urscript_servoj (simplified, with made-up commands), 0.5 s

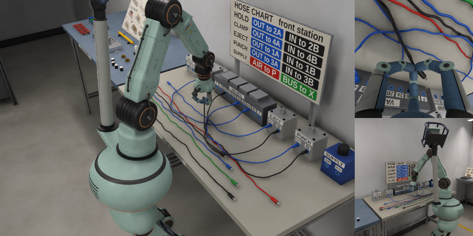R joints -19 15 124 5 28 -74, 376 156 77, 7 11 -99, 1 99 11, 0, tips 0 -6 133, 10 6 133, -6 2 134. Torso joints 291. Base. Camera -401 -1117 1004, 37 74 -56, 88 -48 -7
servoj([-0.3363, 0.2684, 2.1697, 0.0904, 0.4854, -1.3000])
rq_move(255)
set_thumb([0.000, -0.006, 0.133])
set_index([0.010, 0.006, 0.133])
set_middle([-0.006, 0.002, 0.134])
set_torso([0.291])
set_base([0.000, 0.000, 0.0000])

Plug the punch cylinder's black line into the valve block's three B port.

servoj([-0.2927, 0.2742, 2.1312, 0.0151, 0.4995, -0.9035])
set_thumb([0.000, 0.000, 0.128])
set_index([0.001, 0.001, 0.127])
set_middle([0.004, -0.002, 0.127])
set_base([0.000, 0.000, -0.0001])
